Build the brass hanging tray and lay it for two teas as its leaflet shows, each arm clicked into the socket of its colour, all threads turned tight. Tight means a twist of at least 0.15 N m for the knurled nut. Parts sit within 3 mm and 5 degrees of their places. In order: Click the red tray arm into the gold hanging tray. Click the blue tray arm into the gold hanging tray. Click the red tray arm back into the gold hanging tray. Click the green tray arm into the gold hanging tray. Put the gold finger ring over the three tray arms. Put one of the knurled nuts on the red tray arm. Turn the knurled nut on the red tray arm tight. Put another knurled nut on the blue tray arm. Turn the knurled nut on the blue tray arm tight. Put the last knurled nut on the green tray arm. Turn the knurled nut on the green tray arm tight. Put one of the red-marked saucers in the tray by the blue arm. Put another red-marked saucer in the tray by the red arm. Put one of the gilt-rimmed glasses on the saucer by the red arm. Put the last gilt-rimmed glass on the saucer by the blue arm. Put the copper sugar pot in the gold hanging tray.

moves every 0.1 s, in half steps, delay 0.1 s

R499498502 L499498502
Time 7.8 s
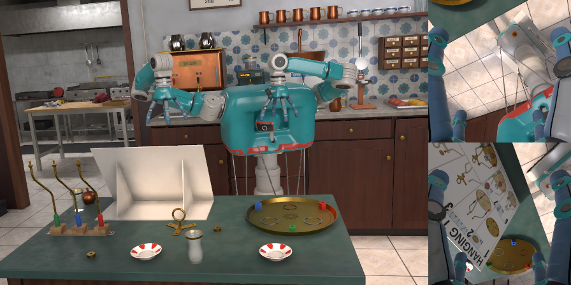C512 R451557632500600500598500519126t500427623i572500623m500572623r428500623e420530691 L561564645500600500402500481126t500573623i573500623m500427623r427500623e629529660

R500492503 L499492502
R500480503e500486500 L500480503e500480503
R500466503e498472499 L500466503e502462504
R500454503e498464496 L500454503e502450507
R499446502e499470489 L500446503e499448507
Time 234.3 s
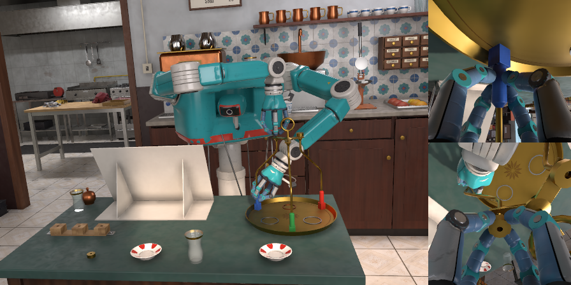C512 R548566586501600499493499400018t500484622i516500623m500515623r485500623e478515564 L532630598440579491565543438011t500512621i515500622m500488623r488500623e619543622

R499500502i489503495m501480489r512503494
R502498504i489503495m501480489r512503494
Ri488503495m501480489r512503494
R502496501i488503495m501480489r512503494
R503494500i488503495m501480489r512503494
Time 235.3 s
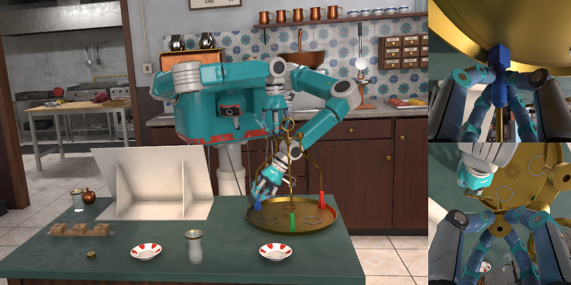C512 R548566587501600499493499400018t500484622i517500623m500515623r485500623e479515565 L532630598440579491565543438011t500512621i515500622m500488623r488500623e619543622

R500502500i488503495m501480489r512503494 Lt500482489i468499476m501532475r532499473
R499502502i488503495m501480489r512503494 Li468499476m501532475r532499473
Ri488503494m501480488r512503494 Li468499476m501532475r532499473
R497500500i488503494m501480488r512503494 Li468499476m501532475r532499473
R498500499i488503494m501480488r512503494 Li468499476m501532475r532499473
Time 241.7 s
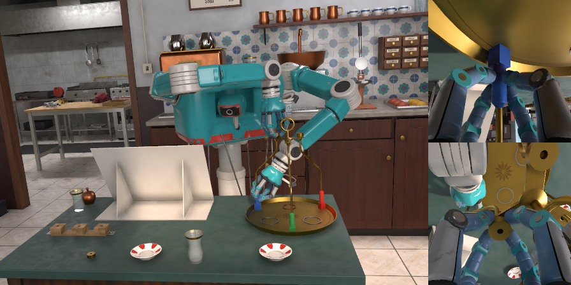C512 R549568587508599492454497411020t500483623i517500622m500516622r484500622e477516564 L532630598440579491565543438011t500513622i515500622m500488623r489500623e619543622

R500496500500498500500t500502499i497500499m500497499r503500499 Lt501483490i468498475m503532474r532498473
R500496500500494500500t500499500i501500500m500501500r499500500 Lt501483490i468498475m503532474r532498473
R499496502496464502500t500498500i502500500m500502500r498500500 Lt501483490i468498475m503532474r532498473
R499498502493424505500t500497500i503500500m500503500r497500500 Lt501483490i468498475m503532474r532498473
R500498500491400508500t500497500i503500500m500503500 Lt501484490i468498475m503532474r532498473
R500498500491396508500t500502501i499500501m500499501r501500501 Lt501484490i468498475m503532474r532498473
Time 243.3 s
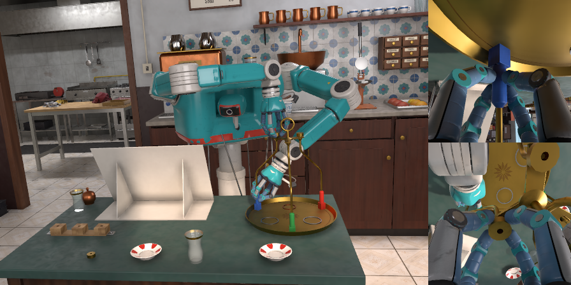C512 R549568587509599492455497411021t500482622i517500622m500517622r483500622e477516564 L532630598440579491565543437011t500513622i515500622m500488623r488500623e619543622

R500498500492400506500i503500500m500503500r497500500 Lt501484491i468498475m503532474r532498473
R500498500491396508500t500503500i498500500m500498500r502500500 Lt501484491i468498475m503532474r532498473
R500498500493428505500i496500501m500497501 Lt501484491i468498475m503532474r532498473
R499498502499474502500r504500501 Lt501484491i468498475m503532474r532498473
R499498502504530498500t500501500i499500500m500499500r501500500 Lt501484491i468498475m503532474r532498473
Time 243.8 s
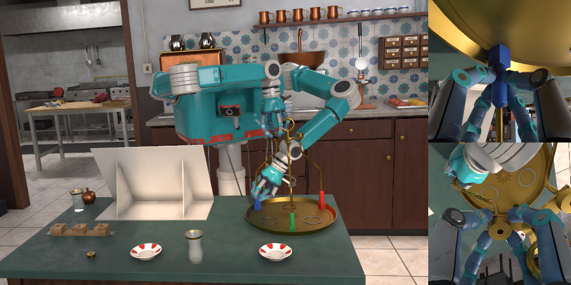C512 R549568587509599492529490405024t500482623i519500623m500519623r481500623e477516564 L532630598440579491565543437011t500513622i515500622m500488623r488500623e619543622

R500498500507576495500t500504498i495500497m500494497r506500497 Lt501484491i468498475m503532474r532498473
R500498500508600494500i493500496m500493496r507500496 Lt501484491i468498475m503532474r532498473
R500498500508604494500t500504498i494500497m500494497r506500497 Lt501484491i468498475m503532474r532498473
R500496500505572494500t500501500i498500500m500498500r502500500 Lt501484491i468498475m503532474r532498473
R500496500503526497500t500499500i501500501m500502501r498500501 Lt501484491i468498475m503532474r532498473
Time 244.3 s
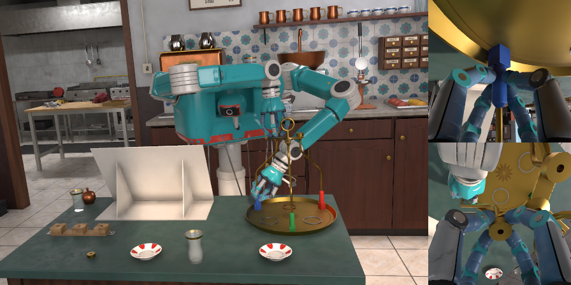C512 R549568587508599493467496406020t500483623i517500622m500517622r483500622e477516564 L532630598440579491565543437011t500513622i515500622m500488623r488500623e619543622

R500496500499470502500t500497501i503500501m500503501r497500501 Lt501484491i468498475m503532474r532498473
R500498500493424505500t500496500i504500500m500504500r496500500 Lt501484491i468498475m503532474r532498473
R499498502491400508500t500496500i505500500m500504500r496500500 Lt501484491i468498475m503532474r532498473
R499498502491396508500t500503500i497500500m500498500r503500500 Lt501484491i468498475m503532474r532498473
R500498500493428505500t500504499i495500499m500496499r504500499 Lt501484491i468498475m503532474r532498473
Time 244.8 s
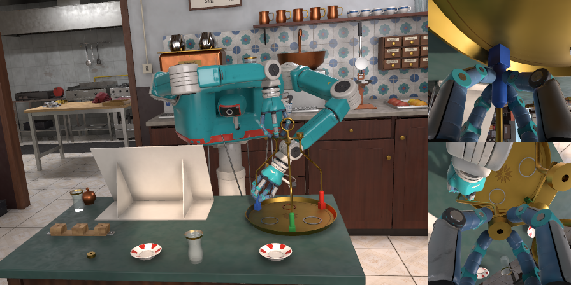C512 R549568587508599493499493400028t500479623i521500623m500520623r479500623e477516564 L532630598440579491565543437011t500513622i515500622m500488623r488500623e619543622

R500498500499474502500t500502500i498500500m500499500r502500500 Lt501484491i468498475m504532474r532498473
R499498502503530497500t500502499i497500499m500498499r502500499 Lt501484491i468498475m504532474r532498473
R499498502507578495500t500505498i493500497m500494498r507500497 Lt501484491i468498475m504532474r532498473
R500498500508602494500 Lt501484491i468498475m504532474r532498473
R500498500508604494500 Lt501484491i468498475m504532474r532498473
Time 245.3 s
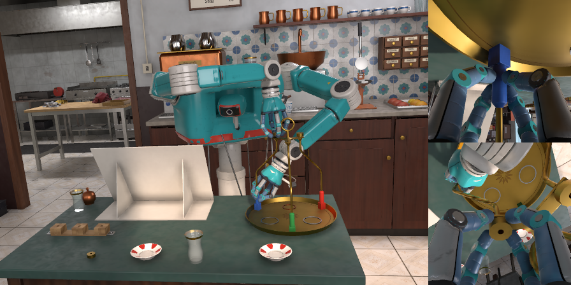C512 R549568587509599493504492400022t500483623i518500623m500518622r482500623e477516564 L532630598440579491565543437011t500513622i515500622m500488623r488500623e619543622

R500496500505570494500t500501499i498500499m500498499r503500499 Lt501484491i468498475m504532474r532498473
R500496500503526497500t500499500i501500500m500502500r499500500 Lt501484491i468498475m504532474r532498473
R499496502499470502500t500497500i503500500m500503500r497500500 Lt501484491i468498475m504532474r532498473
R499498502493424505500t500496500i504500500m500504500r496500500 Lt501484491i468498475m504532474r532498473
R500498500491400508500 Lt501484491i467498475m504532474r532498473
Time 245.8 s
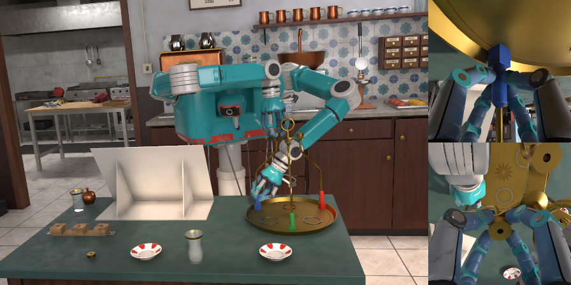C512 R549568587509599493464496407024t500482623i518500623m500519622r481500623e477516564 L532630598440579491565543437011t500513622i515500622m500488623r488500623e619543622

R500498500491396508500t500502501i498500501m500499501r501500501 Lt501484491i467498475m504532474r532498473
R500498500493428505500i496500501m500497501r504500501 Lt501484491i467498475m504532474r532498473
R499498502499474502500t500504500i495500500 Lt501484491i468498474m504532474r532498473
R499498502503530497500i498500499m500499500r502500500 Lt501484491i467498474m504532474r532498473
R500498500507576495500t500505498i493500497m500494498r506500497 Lt501484491i467498474m504532474r532498473
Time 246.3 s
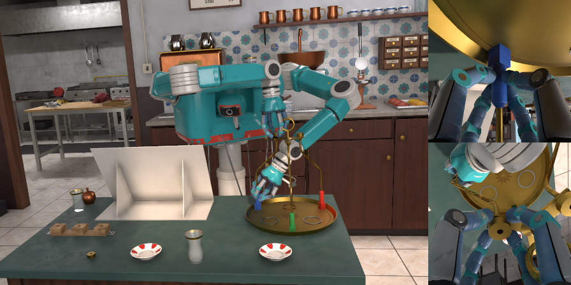C512 R549568587509599493530490405024t500482624i518500624m500519623r481500624e477516564 L532630598440579491565543437011t500513622i515500622m500488623r488500623e619543622

R500498500508600494500t500507496i489500494m500490495r511500494 Lt501484491i467498474m504532474r532498473
R500498500509604492500t500508496i487500494m500489494r512500494 Lt501484491i467498474m504532474r532498473
R500498500505572494500m500491496 Lt501484491i467498474m504532474r532498473
R500496500503532497500m500491496 Lt501484491i467498474m504532474r532498473
R499496502 Lt501484491i467498474m504532474r532498473
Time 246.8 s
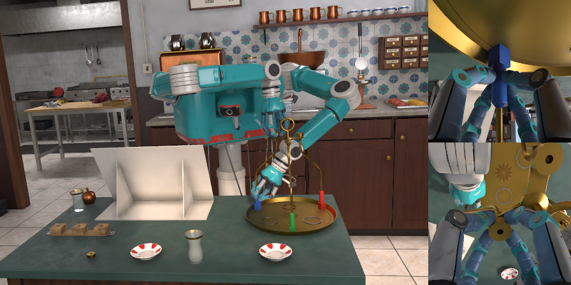C512 R549568587509599493457497410019t500484622i516500623m500516622r483500622e477516564 L532630598440579491565543437011t500513622i515500622m500488623r488500623e619543622

Rt500507497m500490496 Lt501484491i467498474m504532474r532498473
Rt500506497i490500495m500492496r509500495 Lt501484491i467498474m504532474r532498473
R500496500500498500500t500502499i496500498m500496498r504500498 Lt501484491i467498474m504532474r532498473
R498496499500494500500t500499500i501500500m500501500r499500500 Lt501484491i467498474m504532474r532498473
R497496500497464503500t500498500i502500500m500502500r498500500 Lt501484491i467498474m504532474r532498473
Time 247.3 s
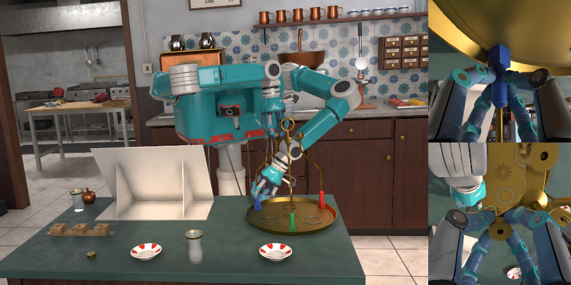C512 R549568587509599493455497411020t500484622i516500623m500517622r483500622e477516564 L532630598440579491565543437011t500513622i515500622m500488623r488500623e619543622

R499496502493424505500t500497500i503500500m500503500r497500500 Lt501484491i467498474m504532474r532498473
R500498500491400508500t500497500i503500500m500503500r497500500 Lt501484491i467498474m504532474r532498473
R500498500491396508500t500499501i499500500m500499501r501500501 Lt501485491i467498474m504532474r532498473
R500498500493428505500t500499501i500500501m500497501r503500501 Lt501485491i467498474m504532474r532498473
R499498502499474502500i500500501 Lt501485492i467498475m504532474r532498473
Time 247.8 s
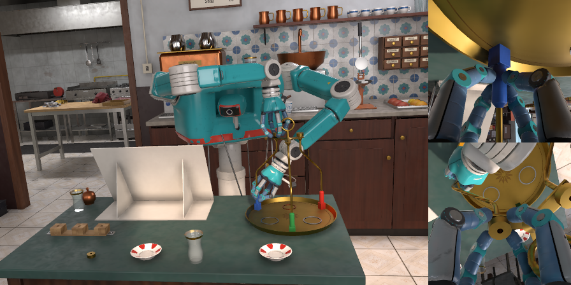C512 R549568587509599493525491404026t500480623i519500623m500520623r480500623e477516564 L532630598440579491565543437011t500513622i515500622m500488623r488500623e619543622

R499498502503530497500t500503499i496500499m500497499r503500499 Lt501485492i467498475m504532474r532498473
R500498500507578495500t500508497i489500495m500492496r509500496 Lt501485492i467498475m504532474r532498473
R500498500508600494500t500512495i484500492m500486493r514500493e503488503 Lt501484491i467498474m504532474r532498473
R499498502509604492500t500511495i484500492m500486493r516500492 Lt501484491i467498474m504532474r532498473
R499498502505572494500t500507496i488500494m500490494r512500493 Lt501485491i467498474m504532474r532498473
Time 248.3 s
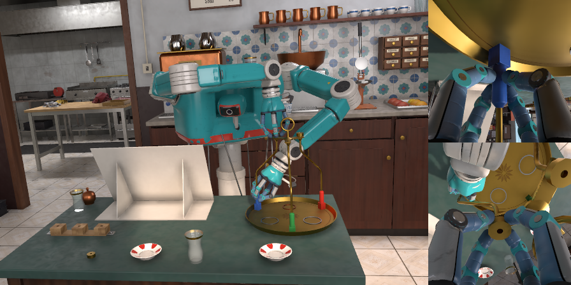C512 R549568587508599492476495403019t500483622i516500622m500516622r483500623e477516564 L532630598440579491565543437011t500513622i515500622m500488623r488500623e619543622

R500496500503526497500t500500499i497500498m500498499r503500498 Lt501485491i467498474m504532474r532498473
R500496500497470503500t500495500i505500500m500506501r495500500 Lt501485491i467498474m504532474r532498473
R499496502493424505500t500494501i507500501m500507502r493500501 Lt501485492i467498474m504532474r532498473
R499496502492398506500t500495501i507500501m500508501r493500501 Lt501485492i467498474m504532474r532498473
R500498500491396508500t500501501i500500501m500499501r500500501 Lt501485492i467498474m504532474r532498473
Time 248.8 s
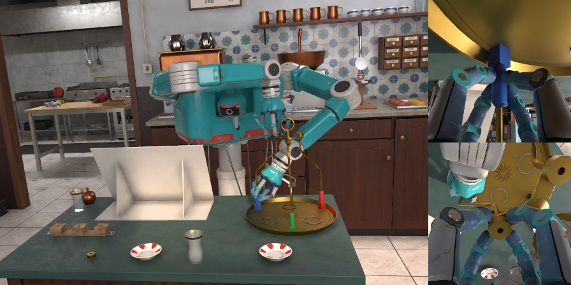C512 R549568587509599492490493401028t500479623i521500623m500520623r479500623e476515564 L532630598440579491565543437011t500513622i515500622m500488623r488500623e619543622

R500500500493430505500t500504500i496500500m500495500r504500500 Lt501485492i467498474m504532474r532498473
R499500502499474502500t500505500m500495500r505500500 Lt501485491i467498474m504532474r532498473
R499498502504530498500t500505500i495500500m500496500r505500500 Lt501485491i467498474m504532474r532498473
R500498500507576495500t500503499i495500498m500495498r505500498 Lt501485492i467498474m504532474r532498473
R500498500508600494500t500506497i490500495m500490495r509500495 Lt501485492i467498474m504532474r532498473
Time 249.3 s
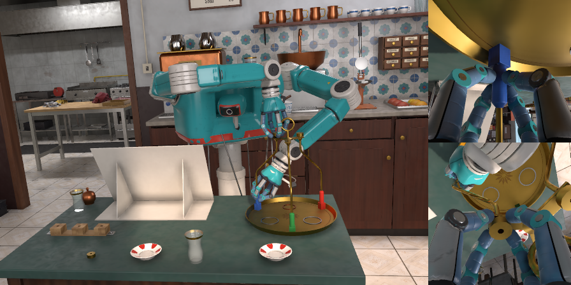C512 R549568587509599493513492401022t500483623i518500623m500518624r482500623e476516564 L532630598440579491565543437011t500513622i515500622m500488623r488500623e619543622

R500498500508604494500m500490495r509500495 Lt501485492i467498474m504532474r532498473
R500496500505572494500t500502499i497500499m500497499r504500499 Lt501485492i467498474m504532474r532498473
R500496500503526497500t500499501i502500501m500502501r498500501 Lt501485492i467498474m504532474r531498473
R499496502497470500500t500498501i503500501m500504501r497500501 Lt501485492i467498474m504532474r531498473
R500498500493424505500t500497500i504500500m500505500r496500500 Lt501485492i467498474m504532474r531498473
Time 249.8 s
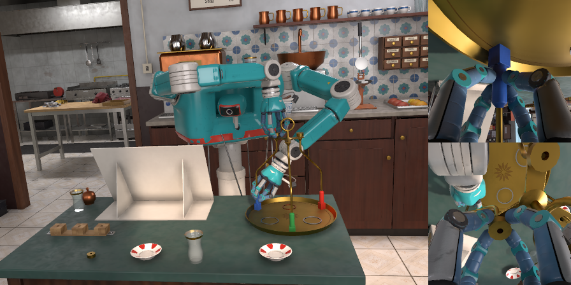C512 R549568587509599493458497409022t500482623i518500623m500518623r482500623e476515564 L532630598440579491565543437011t500513622i515500622m500488623r488500623e619543622

R500498500491400508500t500495500i505500500m500505500r495500500 Lt501485492i467498474m504532474r532498473
R499498502491396508500t500502500i497500500m500497500r503500500 Lt501485492i467498475m504532474r532498474
R499498502493428505500t500504499i495500499m500495499r504500499 Lt501485492i467498475m504532474r532498474
R500498500497474503500t500503500i498500500m500498500r501500500 Lt501485492i467498474m504532474r532498473
R500498500504530498500t500502499i497500499m500497499r502500499 Lt501485492i467498474m504532474r532498473
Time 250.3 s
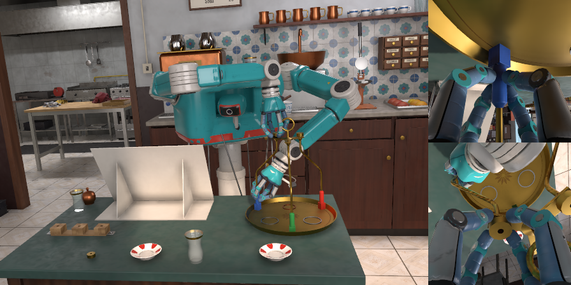C512 R549568587509599492530490405023t500482623i518500623m500518623r482500623e476516564 L532630598440579491565543437012t500513622i515500622m500488623r488500623e619543622

R500498500507578495500t500506497i492500496m500492496r508500497 Lt501485492i467498475m504532474r531498474
R500498500508602494500t500511495i485500493m500486493r514500493 Lt501485492i467498475m504532474r531498474
R500498500509604492500 Lt501485491i467498474m504532474r531498473
R499498502505570494500t500504499i495500498m500495498r505500498 Lt501485492i467498474m504532474r531498474
Rt500498501i502500501m500502501r498500501 Lt501485492i467498474m504532474r531498474
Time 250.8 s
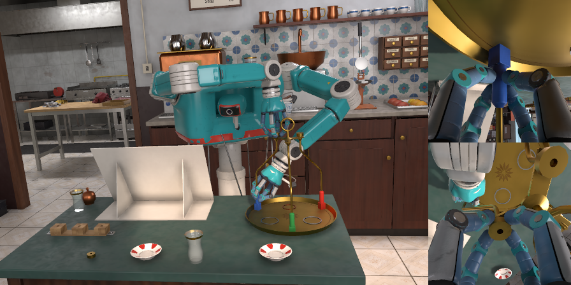C512 R549568587508599493460497409020t500483623i516500622m500517622r483500622e477515564 L532630598440579491565543437011t500513622i515500622m500488623r488500623e619543622

R500496500497470503500t500497501i503500501m500503501r497500501 Lt501485492i467498474m504532474r531498473
R500496500493422505500t500496500i504500500m500505501r495500501 Lt501485492i467498474m505532474r531498474
R500498500492398506500m500504500r496500500 Lt501485492i467498474m505532474r531498474
R499500502492396506500t500503499i497500500m500498500r502500500 Lt501485492i467498474m505532474r531498474
R499498502493430505500i496500499m500496499r503500499 Lt501485492i467498474m505532474r531498474
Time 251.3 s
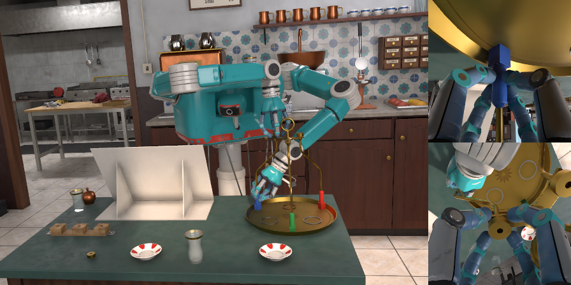C512 R549568587509599493510492401029t500479623i521500623m500521623r479500623e477515564 L532630598440579491565543437011t500513622i515500622m500488623r488500623e619543622

R500498500497476503500t500507498i491500497m500491497r509500497 Lt501485492i467498474m505532474r531498474
R500498500501530498500t500503500i497500500m500496500r504500500 Lt501485492i467498474m505532474r531498474
R500498500507576495500t500503499i495500498m500496499r503500499 Lt501485492i467498474m505532474r531498474
R498498499509600492500t500507497i490500496m500491496r508500497 Lt501485492i467498474m505532474r531498474
R500498500509604492500t500511494i484500492m500485492r514500493 Lt501485492i467498474m505532474r531498474
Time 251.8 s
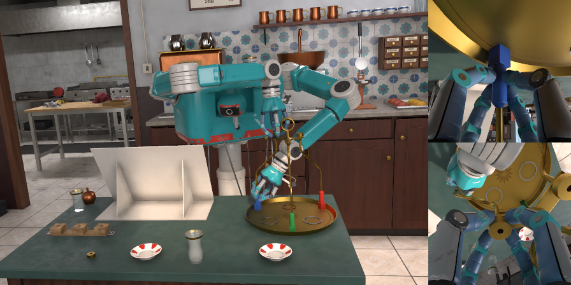C512 R549568587508599493495493400021t500483623i517500623m500517623r483500622e477516564 L532630598440579491565543437011t500513622i515500622m500488623r488500623e619543622

R499498502505572494500i485500492r513500493 Lt501485492i467498474m505532474r531498474
R499496502503532497500t500510495m500487494 Lt501485492i467498474m505532474r531498474
Rt500509495r512500494 Lt501485492i467498474m505532474r531498474
Lt501485492i467498474m505532474r531498474
Rt500508496i488500494m500489495r510500495 Lt501485492i467498474m505532474r531498474
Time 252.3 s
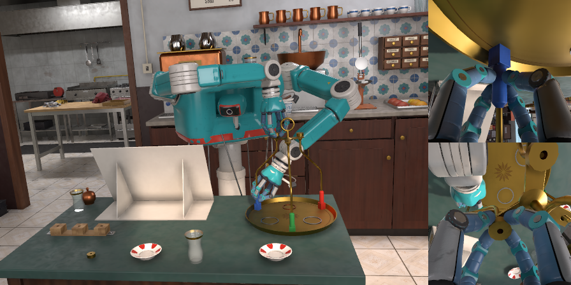C512 R549568587509599493453497412018t500484622i516500622m500516622r484500621e477515564 L532630598440579491565543437012t500513622i515500622m500488623r488500623e619543622

R500496500500498500500t500503498i495500498m500495498r504500498 Lt501485492i467498474m505532474r531498474
R500496500500494500500t500499500i501500500m500501500r499500500 Lt501485492i467498474m505532474r531498474
R500496500497464503500t500498500i502500500m500502500r498500500 Lt501485492i467498474m505532474r531498474
R500498500493424505500t500497500i503500500m500503500r497500500 Lt501485492i467498474m505532474r531498474
R499498502491400508500i503500500m500503500 Lt501485492i467498474m505532474r531498474
R497498500491396508500t500502500i498500500r498500501 Lt501485492i467498474m505532474r531498474
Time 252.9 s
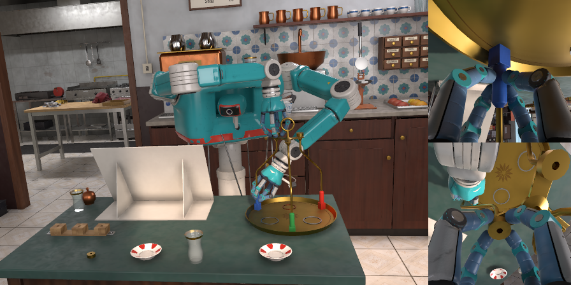C512 R549568587509599493480495402024t500481623i518500623m500518622r481500622e477516564 L532630598440579491565543437012t500513622i515500622m500488623r488500623e619543622

R500498500493428505500i496500499m500497500r502500500 Lt501485492i467498474m505532474r531498474
R500498500499474502500t500506498i489500496m500490497r509500497 Lt501485492i467498474m505532474r531498474
R500498500503530497500t500499501i501500501m500497501r503500501 Lt501485492i467498474m505532474r531498474
R499498502507576495500i502500501m500502501r500500502 Lt501485492i467498474m505532474r531498474
R499498502508600494500t500503499i495500498m500497499r502500499 Lt501485492i467498474m505532474r531498474
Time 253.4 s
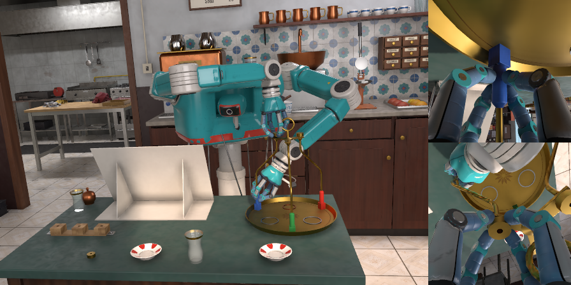C512 R549568587509599493521491403021t500483623i517500623m500516622r483500622e476516564 L532630598440579491565543437012t500513622i515500622m500488623r488500623e619543622

R500500500509604492500t500507497i491500496m500493496r506500497 Lt501485492i467498474m505532474r531498474
R500500500505572494500t500503499i496500499m500496499r503500499 Lt501485492i467498474m505532474r531498474
R500498500501526498500t500498500i501500500m500501500r499500500 Lt501485492i467498474m505532474r531498474
R499498502497470503500t500497500i503500500m500503500r498500500 Lt501485492i467498474m505532474r531498474
R500498500493424505500t500496500i504500500m500504500r496500500 Lt501485492i467498474m505532474r531498474
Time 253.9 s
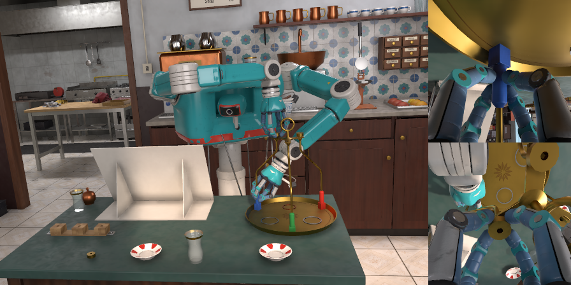C512 R549568587508599492455497411022t500482623i517500623m500517623r482500623e477516564 L532630598440579491565543437011t500513622i515500622m500488623r488500623e619543622

R500498500492400506500t500496500i504500500m500504500r496500500 Lt501485492i467498474m505532474r531498474
R500498500491396508500t500502500i498500500m500499501r501500501 Lt501485492i467498474m505532474r531498474
R499498502495428506500t500505500i495500500m500496501r504500501 Lt501485492i467498474m505532474r531498474
R499498502499474502500i495500500 Lt501485492i467498474m505532474r531498474
R500498500503530497500t500501499i498500499m500497499r503500499 Lt501485492i467498474m505532474r531498474
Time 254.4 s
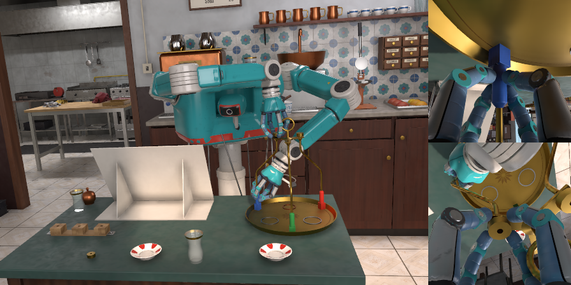C512 R549568587508599493529490405025t500481623i519500623m500519623r480500623e477516564 L532630598440579491565543437012t500513622i515500622m500488623r488500623e619543622

R500498500507578495500t500504498i492500496m500492496r507500496 Lt501485492i467498474m505532474r531498474
R500498500508602494500t500509496i486500493m500487493r513500493 Lt501485492i467498474m505532474r531498474
R500496500509604492500t500510495m500487493r514500493 Lt501485492i467498474m505532474r531498474
R500496500505570494500t500503498i495500498m500495498r506500498 Lt501485492i467498474m505532474r531498474
R500496500501526498500t500498500i502500500m500502501r498500501 Lt501485492i467498474m505532474r531498474
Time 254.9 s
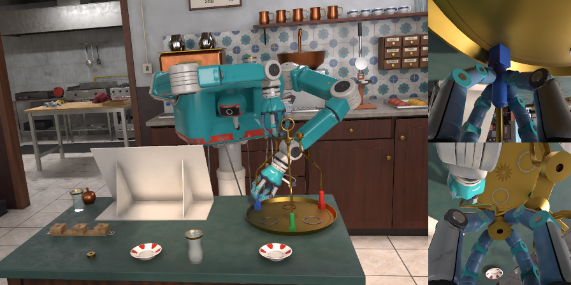C512 R549568587508599493466496406020t500483622i516500622m500516622r483500622e477516564 L532630598440579491565543437012t500513622i515500622m500488623r488500623e619543622

R499496502496470502500t500497500i503500500m500504501r497500501 Lt501485492i467498474m505532474r531498474
R499496502493424505500t500496500i504500500m500505500r496500500 Lt501485492i467498474m505532474r531498474
R500498500492400506500i504500500m500504500r496500500 Lt501485492i467498474m505532474r531498474
R500498500491396508500t500501501i499500501m500498500r503500500 Lt501485492i467498474m505532474r531498474
R500498500495428506500t500504500i496500500m500496500r505500500 Lt501485492i467498474m505532474r531498474
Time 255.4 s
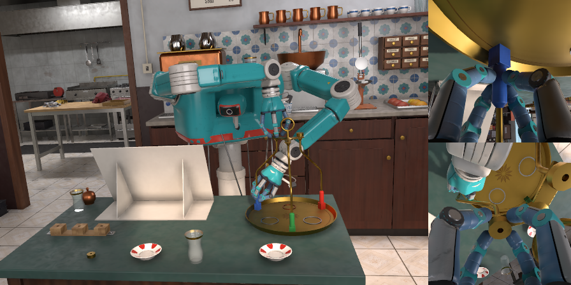C512 R549568587509599492499492400028t500479622i520500623m500520623r480500623e476516564 L532630598440579491565543437012t500513622i515500622m500488623r488500623e619543622

R499498502499474502500t500504500 Lt501485492i467498474m505532474r531498474
R499498502503530497500t500501499i498500499m500499499r502500499 Lt502485492i467498474m505532474r531498474
R500498500507576495500t500503498i494500497m500494497r506500497 Lt502485492i467498474m505532474r531498474
R500498500508600494500t500507497i489500495m500489495r511500494 Lt502485492i467498474m505532474r531498474
R500498500509604492500t500506498i490500496m500491496r510500495 Lt502485492i467498474m505532474r531498474
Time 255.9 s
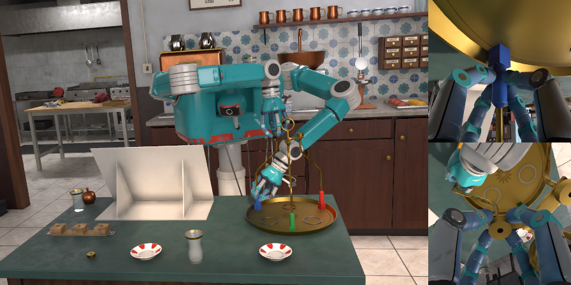C512 R549568587509599493504492400023t500481622i518500623m500518622r482500623e476516564 L532630598440579491565543437012t500513622i515500622m500488623r488500623e619543622

R499498502505572494500t500502499i497500499m500497499r504500498 Lt502485492i467498474m505532474r531498474
R499496502501526498500t500498501i502500501m500502501r499500501 Lt502485492i467498474m505532474r531498474
R500496500497470503500t500497500i503500500m500504501r497500501 Lt502485492i467498474m505532474r531498474
R500498500493424505500t500496500i504500500m500504500r496500500 Lt502485492i467498474m505532474r531498474
R499498502492400506500t500498500i503500500r497500500 Lt502485492i467498474m505532474r531498474
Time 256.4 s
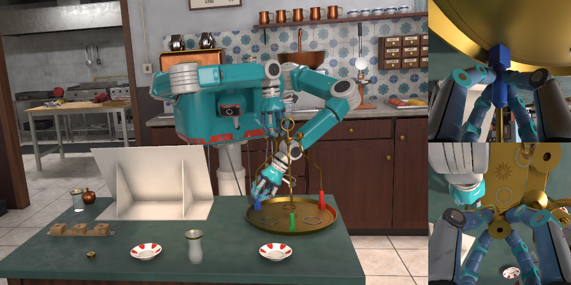C512 R549568587508599492464496407024t500481623i519500623m500518623r482500623e477516564 L532630598440579491565543437012t500513622i515500622m500488623r488500623e619543622

R499498502491396508500t500502500i498500500m500498500r503500500 Lt502485492i467498474m505532474r531498474
R500498500495428506500t500504500i495500500 Lt502485492i467498474m505532474r531498474
R500498500499474502500m500497501 Lt502485492i467498474m505532474r531498474
R500498500503532497500t500501500i499500499m500501500r501500499 Lt502485492i467498474m505532474r531498474
R500498500505578494500t500503499i494500497m500494498r507500497 Lt502485492i467498474m505532474r531498474
